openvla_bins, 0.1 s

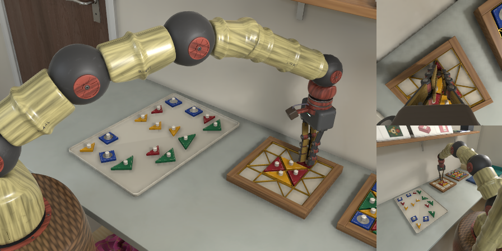R 348 91 1268, 0 83 56, 34 52 -78, 11. Base. Camera 832, 1 -83 -56

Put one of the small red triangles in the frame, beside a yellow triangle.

128 129 128 128 128 128 16 128 128 128
